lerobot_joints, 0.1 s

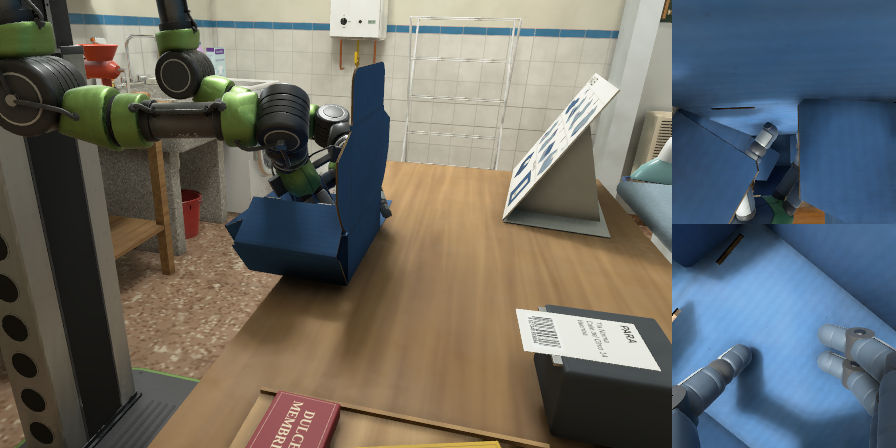R joints -12 3 89 43 -92 52, 507 -26 883, 37 25 -90, 67 -74 7, 49, tips 0 -34 146, 12 33 146, -12 33 147. L joints 4 -1 81 68 -51 155, 505 61 882, -2 -79 -61, 99 -11 11, 126, tips 0 95 132, 12 -92 134, -12 -96 133. Torso joints 740. Base. Camera 715 -779 1206, -23 90 -37, 97 25 3
{"right_j1.pos": -12.4, "right_j2.pos": 3.2, "right_j3.pos": 89.4, "right_j4.pos": 43.1, "right_j5.pos": -92.0, "right_j6.pos": 52.0, "right_grip.pos": 39, "right_thumb_x.pos": 0.0, "right_thumb_y.pos": -33.5, "right_thumb_z.pos": 145.8, "right_index_x.pos": 11.5, "right_index_y.pos": 33.1, "right_index_z.pos": 146.2, "right_middle_x.pos": -11.5, "right_middle_y.pos": 32.8, "right_middle_z.pos": 146.8, "left_j1.pos": 3.9, "left_j2.pos": -1.0, "left_j3.pos": 81.1, "left_j4.pos": 67.7, "left_j5.pos": -50.9, "left_j6.pos": 155.4, "left_grip.pos": 100, "left_thumb_x.pos": 0.0, "left_thumb_y.pos": 94.6, "left_thumb_z.pos": 132.3, "left_index_x.pos": 11.5, "left_index_y.pos": -92.2, "left_index_z.pos": 134.4, "left_middle_x.pos": -11.5, "left_middle_y.pos": -95.9, "left_middle_z.pos": 132.5, "t1.pos": 740.0, "forward.pos": 0.0, "left.pos": 0.0, "turn_left.pos": 0.0}

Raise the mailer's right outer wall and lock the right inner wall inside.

{"right_j1.pos": -12.5, "right_j2.pos": 3.5, "right_j3.pos": 87.1, "right_j4.pos": 43.0, "right_j5.pos": -90.8, "right_j6.pos": 50.9, "right_grip.pos": 41, "right_thumb_x.pos": 0.0, "right_thumb_y.pos": -35.2, "right_thumb_z.pos": 146.8, "right_index_x.pos": 11.5, "right_index_y.pos": 33.1, "right_index_z.pos": 146.1, "right_middle_x.pos": -11.5, "right_middle_y.pos": 34.7, "right_middle_z.pos": 148.8, "left_j1.pos": 4.4, "left_j2.pos": -0.8, "left_j3.pos": 80.7, "left_j4.pos": 71.0, "left_j5.pos": -52.3, "left_j6.pos": 157.8, "left_grip.pos": 100, "left_thumb_x.pos": 0.0, "left_thumb_y.pos": 87.2, "left_thumb_z.pos": 137.3, "left_index_x.pos": 11.5, "left_index_y.pos": -92.8, "left_index_z.pos": 133.9, "left_middle_x.pos": -11.5, "left_middle_y.pos": -93.1, "left_middle_z.pos": 134.5, "t1.pos": 739.2, "forward.pos": 0.0, "left.pos": -0.1, "turn_left.pos": 0.0}
